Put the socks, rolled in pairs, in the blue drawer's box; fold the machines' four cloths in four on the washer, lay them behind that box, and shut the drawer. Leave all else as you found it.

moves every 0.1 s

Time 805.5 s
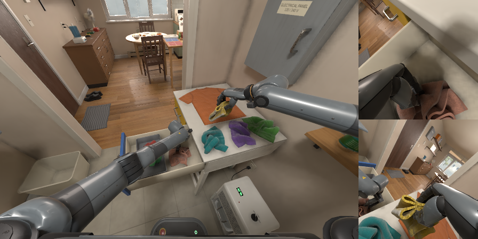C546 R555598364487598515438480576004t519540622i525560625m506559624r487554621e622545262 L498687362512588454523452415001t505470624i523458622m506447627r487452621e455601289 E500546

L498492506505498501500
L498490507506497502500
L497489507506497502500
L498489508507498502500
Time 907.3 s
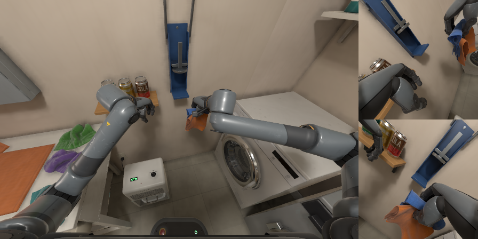C546 R522602357496598517474482595003t517539623i525559624m506559624r487555621e612565277 L462600352503600509470510405031t517477624i526429625m506429625r485429621e409608270 E500546

R500499499 L499500499 B500500585
B500500586
B500500587
B500500587
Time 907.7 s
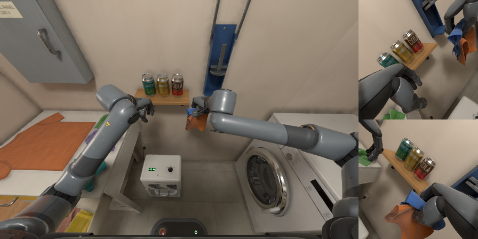C546 R522602357496598517474482595003t517539623i525559624m506559624r487555621e612565277 L461600352503600509470510405031t517477624i526429625m506429625r485429621e409608270 E500546

B500500587
B500500587
B500500587
B500500587
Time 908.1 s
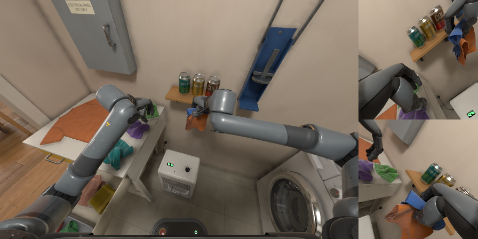C546 R522602357496598517474482595003t517539623i525559624m506559624r487555621e612565277 L461601352503600509470510405031t517477624i526429625m506429625r485429621e409608270 E500546

B500500586
B500500585
B500500583
B500500581
